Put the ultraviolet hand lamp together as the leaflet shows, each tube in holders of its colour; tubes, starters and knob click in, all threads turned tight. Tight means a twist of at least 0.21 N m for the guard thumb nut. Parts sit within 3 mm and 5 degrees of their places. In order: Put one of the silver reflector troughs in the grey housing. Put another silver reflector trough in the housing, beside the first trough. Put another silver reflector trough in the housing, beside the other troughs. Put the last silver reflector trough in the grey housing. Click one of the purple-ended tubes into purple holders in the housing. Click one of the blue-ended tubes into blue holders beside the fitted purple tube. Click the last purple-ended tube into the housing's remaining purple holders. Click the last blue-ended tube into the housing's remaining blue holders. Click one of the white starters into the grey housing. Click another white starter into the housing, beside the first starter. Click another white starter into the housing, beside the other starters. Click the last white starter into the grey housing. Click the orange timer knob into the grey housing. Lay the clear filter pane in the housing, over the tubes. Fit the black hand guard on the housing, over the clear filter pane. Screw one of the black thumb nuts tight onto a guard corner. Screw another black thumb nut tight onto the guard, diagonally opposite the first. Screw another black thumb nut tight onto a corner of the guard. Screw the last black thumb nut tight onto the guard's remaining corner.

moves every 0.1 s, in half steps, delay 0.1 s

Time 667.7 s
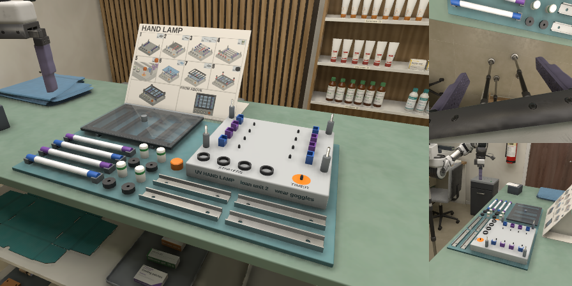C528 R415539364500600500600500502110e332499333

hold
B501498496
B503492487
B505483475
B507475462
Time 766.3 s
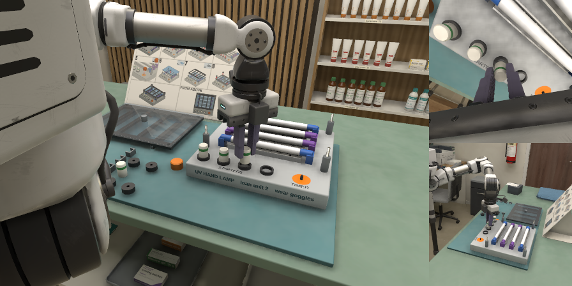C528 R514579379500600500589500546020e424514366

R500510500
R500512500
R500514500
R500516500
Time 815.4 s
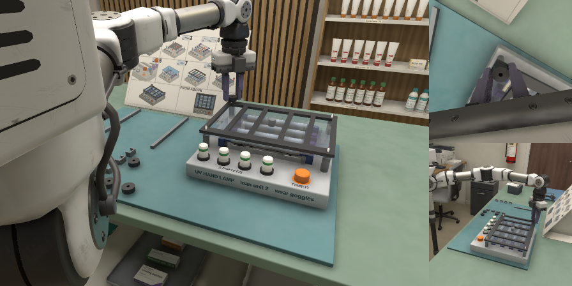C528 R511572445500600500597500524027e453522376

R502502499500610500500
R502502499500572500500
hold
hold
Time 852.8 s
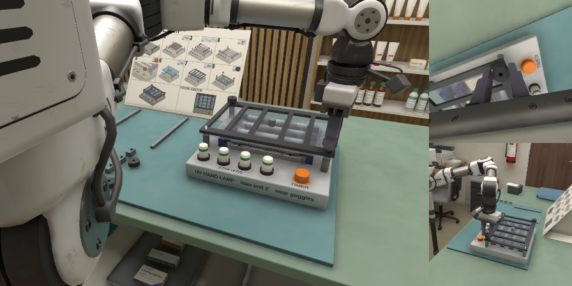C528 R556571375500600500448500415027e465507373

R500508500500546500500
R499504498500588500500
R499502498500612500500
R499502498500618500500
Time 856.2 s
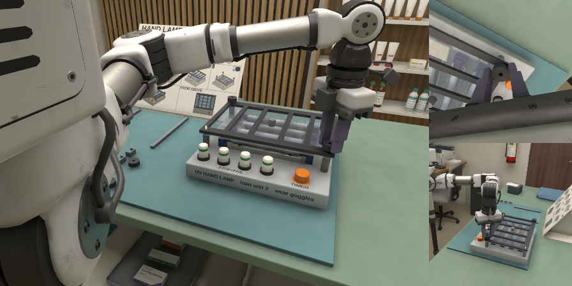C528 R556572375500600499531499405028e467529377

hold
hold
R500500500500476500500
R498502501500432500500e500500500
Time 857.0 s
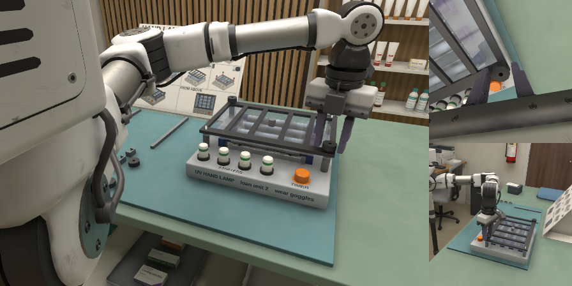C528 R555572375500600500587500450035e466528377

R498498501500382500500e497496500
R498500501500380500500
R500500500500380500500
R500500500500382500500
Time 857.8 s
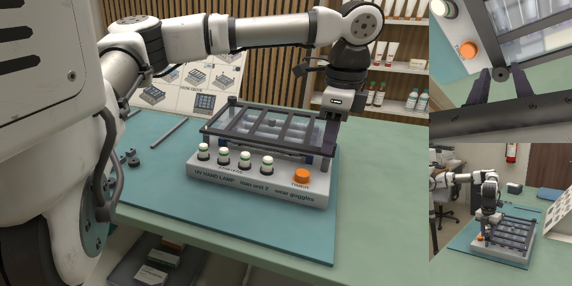C528 R555572375500600500539500592035e465523377

R500500500499382498500
R500498500500380500500
R502500499500380500500e500486497
R500500497500382500500
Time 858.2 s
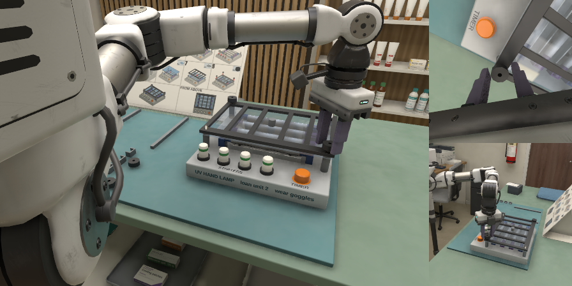C528 R555572375500600500457500590035e465520376

R502500499500382500500
R502498499500382500500
R502500499500382500500e500486497
R500500500502382499500
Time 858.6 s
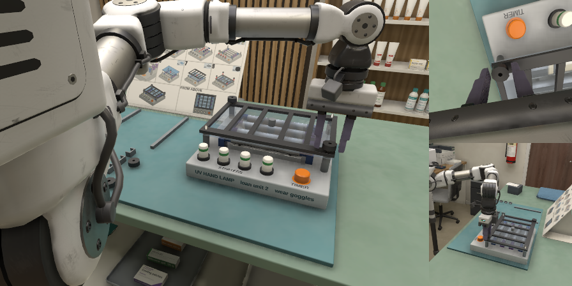C528 R555572375500600500404500528035e465516375

R501500502502382499500
R501500502500380500500
R502500499499380498500
R502500499500382500500
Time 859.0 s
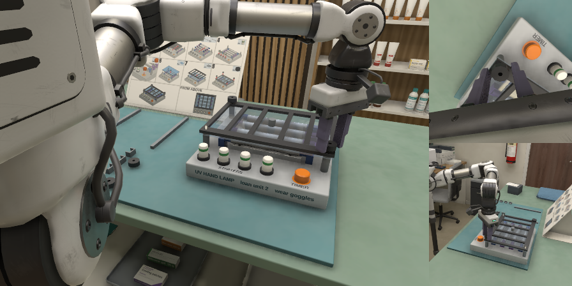C528 R555572375500600500416500446035e465512374

R500500500500408500493
R501500502500452500500
R500500500
hold
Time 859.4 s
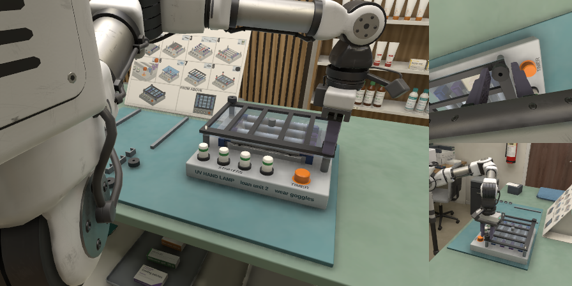C528 R556572375500600500454500411028e465508373

R500500500500500500493
hold
R500500500500500500493
hold
R500500500500526500500
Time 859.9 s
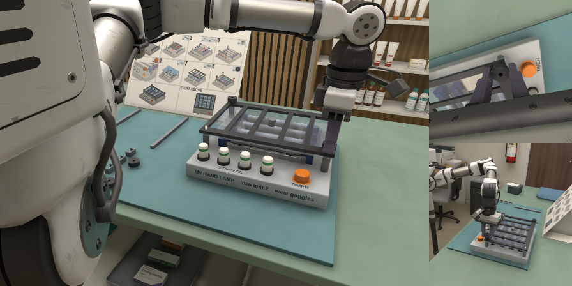C528 R556572375500600500454500411027e465508373

R499500498500570500500
R499500498500604500500e497528508
R499500498500616500500
R497500500500620500500
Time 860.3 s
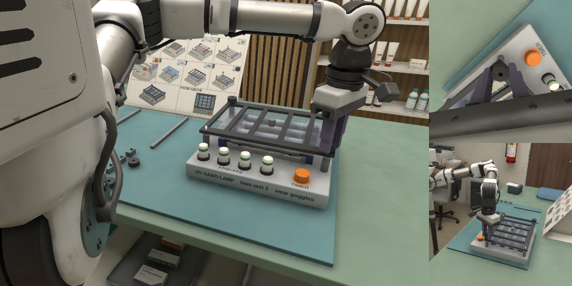C528 R556572375500600500416500446027e465511374

R497500500500620500500
R497500500500618500500
R497500500501618502500
R498500501501618502500
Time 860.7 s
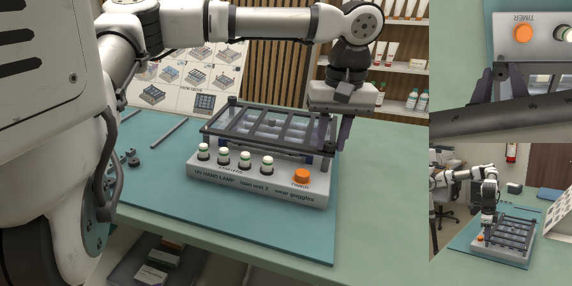C528 R555572375501600500404501527027e464516375

R498500501500618500500
R498500501500620500500e501524504
R498500501501620502500
R498500501501618502500
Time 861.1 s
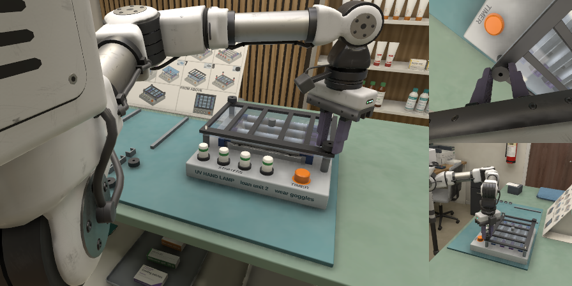C528 R555572375501600500457501590027e464520376

R498500501501618502500
R498500501501618502500
R498500501501620502500
R500500503501620502500
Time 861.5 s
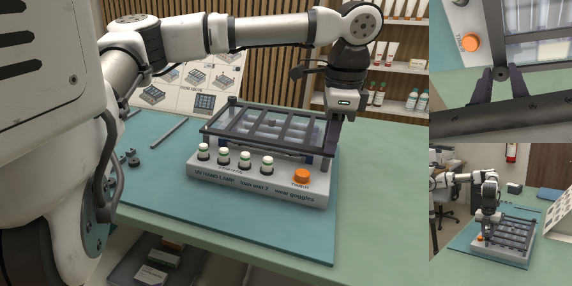C528 R555572375501600500539500592027e465523377

R500500503500618500500
R501500502500618500500e504516502
R500500500500618500500
R500498500500618500500
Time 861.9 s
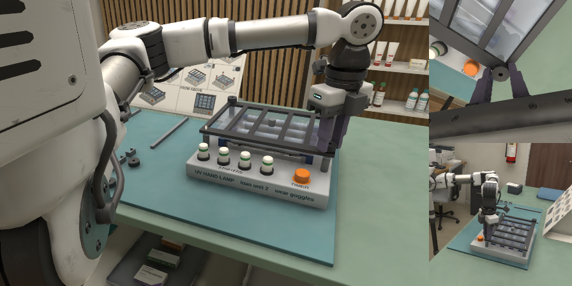C528 R555572375500600499595500532027e465526377

R500498500500618500500
R500498500500620500500
R500498500502620499500
R500498500502618499500
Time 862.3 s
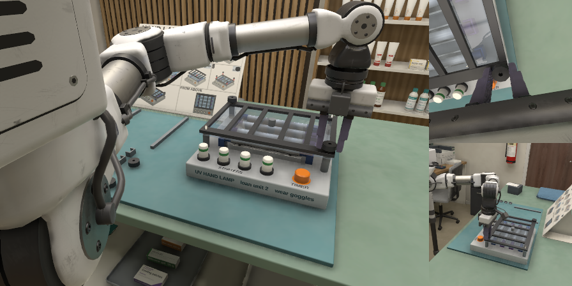C528 R556572375500600499587499450027e466528377

R500498500500618500500
R500498500501594502500
R500498500500550500500
hold
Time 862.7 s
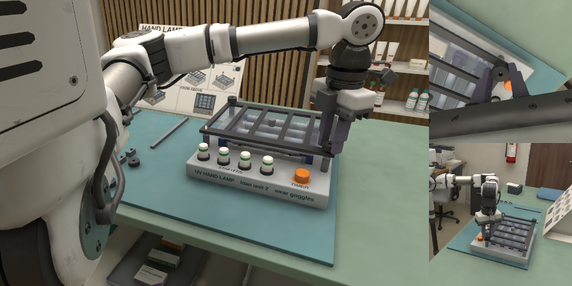C528 R556572375500600500532500405027e466529377

hold
hold
R500498500500500500510
R500498500500500500508
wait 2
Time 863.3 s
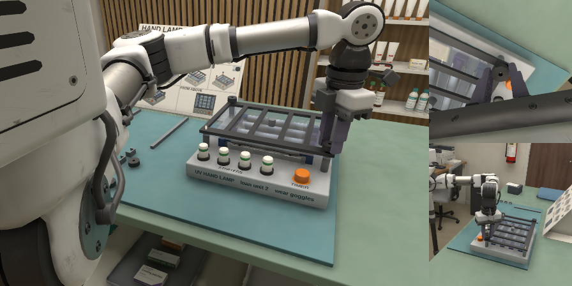C528 R556572375500600500530500405027e466529377

hold
hold
R500502500500474500500e503506500
R500502500500430500500
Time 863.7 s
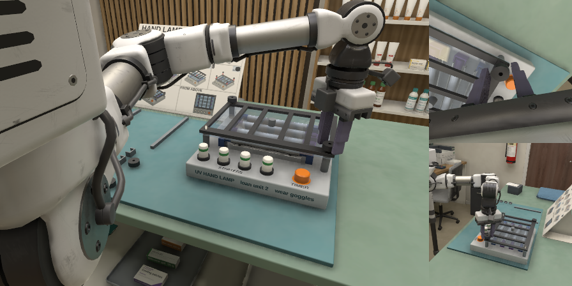C528 R556572375500600500531500405035e466529377

R500500500500396500500
R498498501500384500500
R498500501500382500500
R498500501500382500500
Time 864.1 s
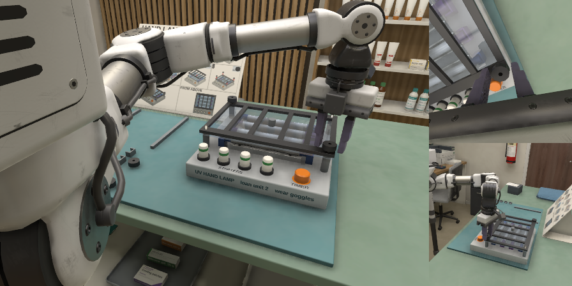C528 R556572375500600500586500449035e466528377

R498500501500380500500e497494500
R499500498500380500500
R499500498500382500500
R499500498500382500500
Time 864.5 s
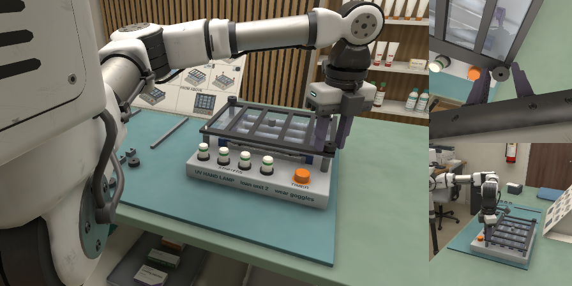C528 R555572375500600500595500531035e466526377

R498500501502382499500
R500500500502382499500
R499500498499382498500e497496500
R499500498499380498500
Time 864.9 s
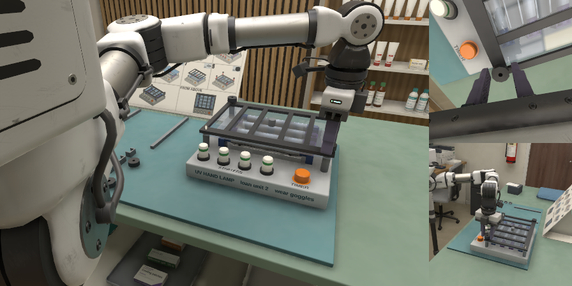C528 R555572375500600500540500592035e465523377

R500500500500380500500
R502500499500382500500
R502500499500382500500
R499498498500382500500
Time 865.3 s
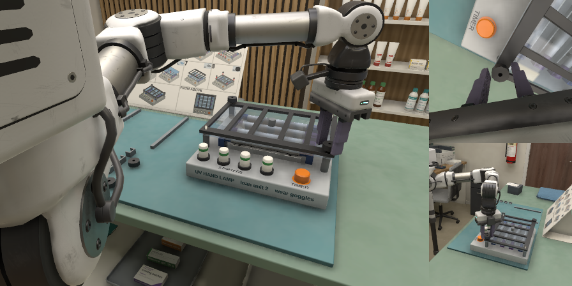C528 R555572375500600500458500591035e465521376

R499500498500382500500
R502500499502382499500
R503500500502382499500
R502498499500382500500
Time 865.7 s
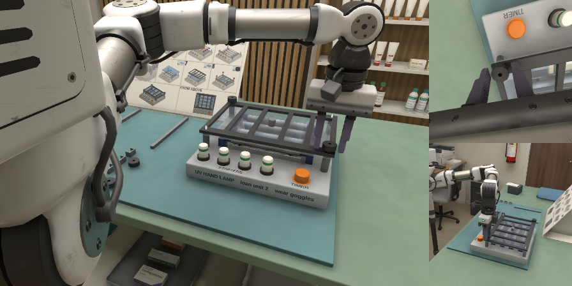C528 R555572375500600500404500529035e465517376

R502500499499380498500e500488497
R500500500499380498500
R501500502500382500500
R501498502500382500500
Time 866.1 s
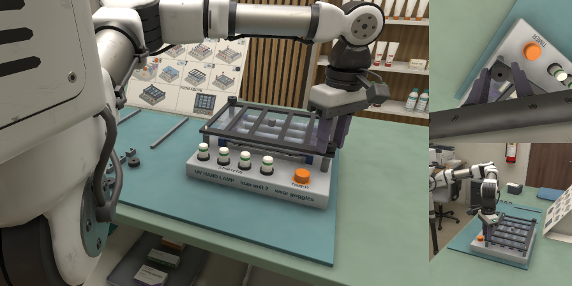C528 R555572375500600500415500447035e464513375

R502500499500406500493
R500500500500452500500
R500500500500486500500
hold
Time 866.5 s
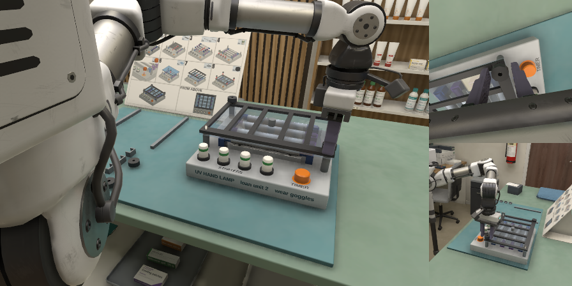C528 R556572375500600500454500411035e465509374

R500500500500500500493
hold
R500500500500502500493
R500500500500502500504
R499500498500526500500
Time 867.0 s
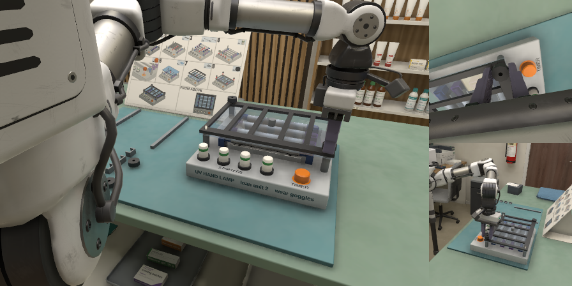C528 R556572375500600500454500411027e465509374

R499500498500570500500
R499500498500604500500
R499500498500618500500
R497500500500618500500
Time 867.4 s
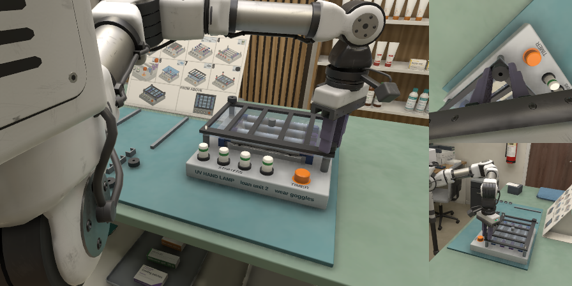C528 R556572375501600500410500456027e465513375

R497500500501618502500e498528507
R497500500501618502500
R497500500501620502500
R497500500498620501500
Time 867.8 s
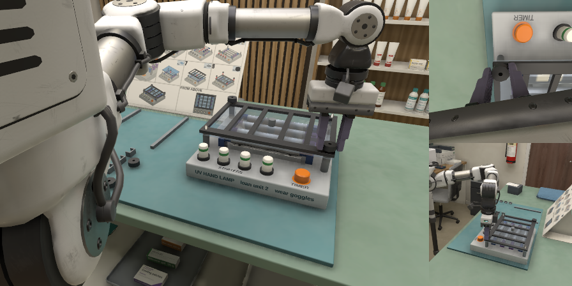C528 R555572375501600500404501528027e465517376

R497500500500618503500
R498500501501618502500
R498500501501618502500
R498500501501618502500
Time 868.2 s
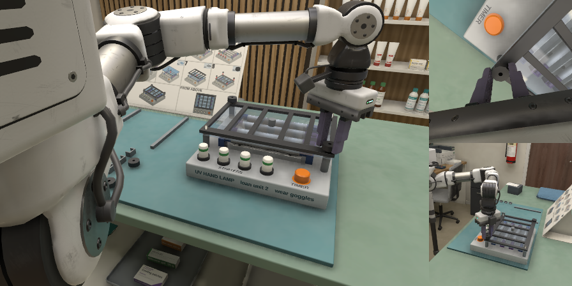C528 R555572375501600500457500590027e465520376

R498500501501618502500
R498500501500620500500e503520503
R498500501501620502500
R498500501501618502500
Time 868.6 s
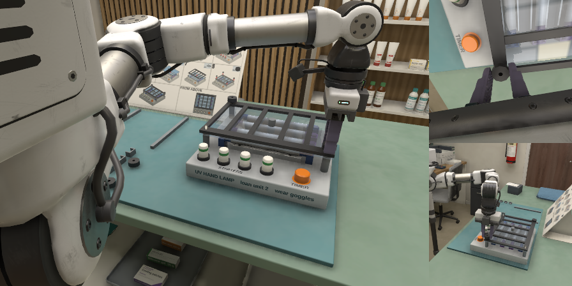C528 R555572375501600500539500592027e465523377

R500500500500618500500
R500500500500618500500
R500500500500620500500
R500500500500620500500
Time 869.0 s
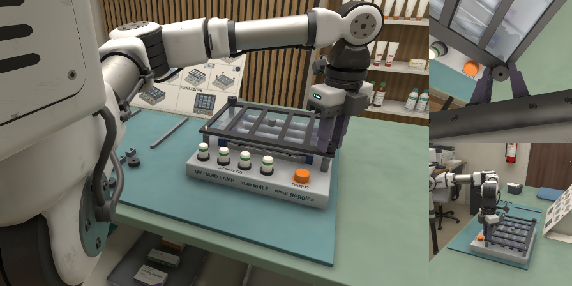C528 R555572375501600500595500532027e465526377

R500500500501618502500e501516502
R500500500501618502500
R500500500500618500500
R500500500500620500500
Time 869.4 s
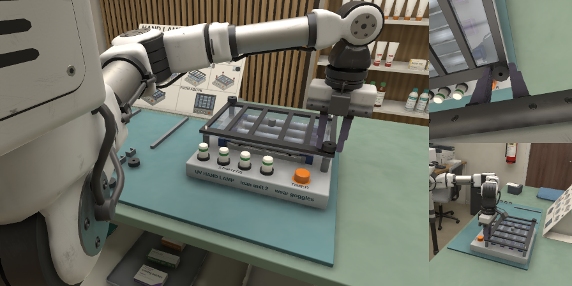C528 R556572375501600500587499450027e466529377

R500500500501620502500
R499500498501594502500
R500500500500548500500
hold
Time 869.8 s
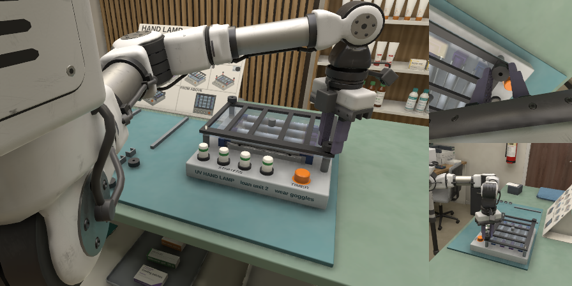C528 R556572375500600500530499405027e466530377

hold
hold
R500500500500500500510
R500500500500500500508
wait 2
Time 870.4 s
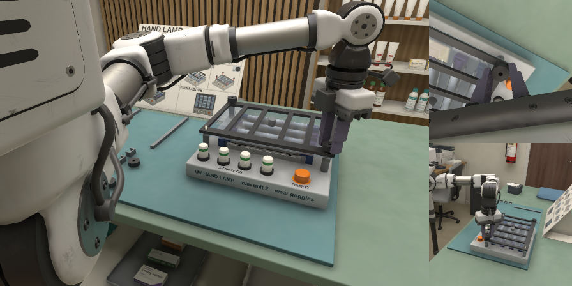C528 R556572375500600500530499405030e466530377

hold
hold
R500498500500474500500
R500498500500430500500
R498500501500396500500e497498500
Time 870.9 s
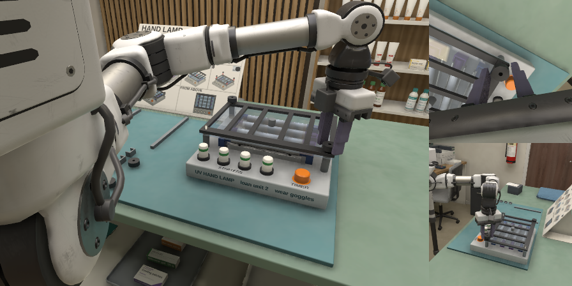C528 R556572375500600500536499407035e466529377

R498502501500384500500
R498500501500382500500
R500498500500382500500
R500500500500382500500
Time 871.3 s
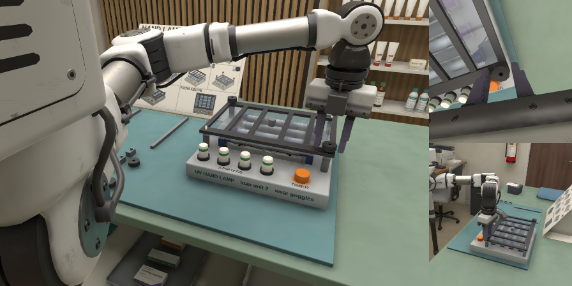C528 R556572375500600500591500458035e466528377

R498500501500382500500
R497500500499380498500
R499500498499380498500e494496500
R499500498500382500500
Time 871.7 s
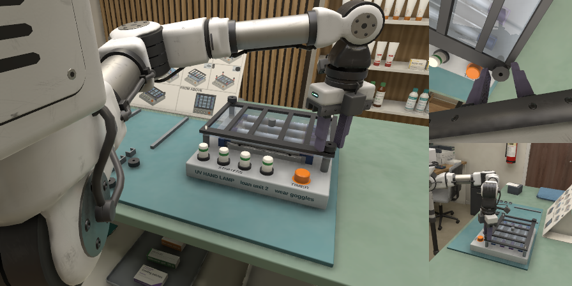C528 R555572375500600500591500541035e465525377

R500500500500382500500
R500500500500382500500
R499500498500382500500
R500500497500382500500
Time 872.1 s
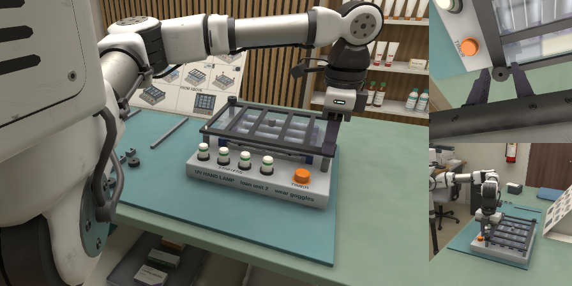C528 R555572375500600500530500595035e465523377

R499500498500382500500
R500498500502380499500e499490498
R502500499502380499500
R502500499499382498500
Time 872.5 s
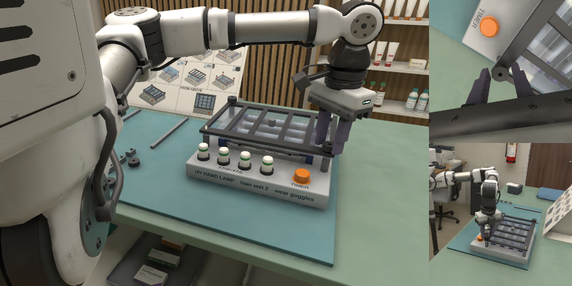C528 R555572375500600500449500586035e465520376

R502500499499382498500
R500500500500382500500
R502500499500382500500
R503500500500382500500
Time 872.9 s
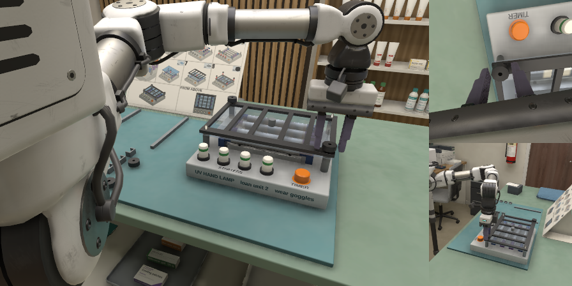C528 R555572375500600500402500519035e465517376

R501500502500380500500
R500500500500380500500
R500500500500382500500
R500498500500408500493e502486496
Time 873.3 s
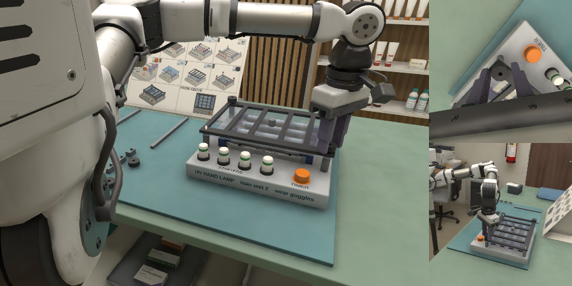C528 R555572375500600500421500438035e465512374

R500500500500452500500
hold
hold
hold
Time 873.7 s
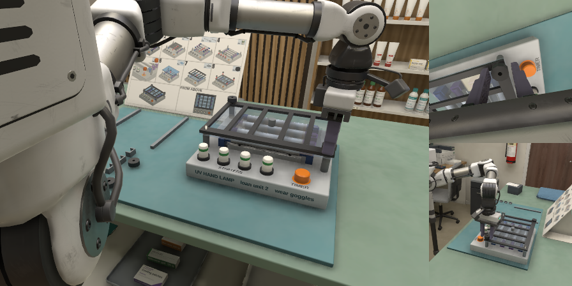C528 R555572375500600500453500412033e465510374

R500500500500500500493
hold
hold
R500500500500526500500
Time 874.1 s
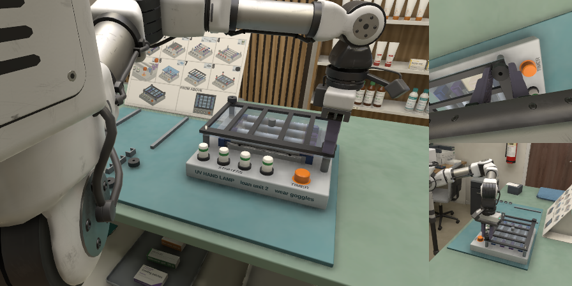C528 R556572375500600500453500412027e465510374

R499500498500570500493
R499500498500604500504
R499500498500616500500
R499500498500618500500
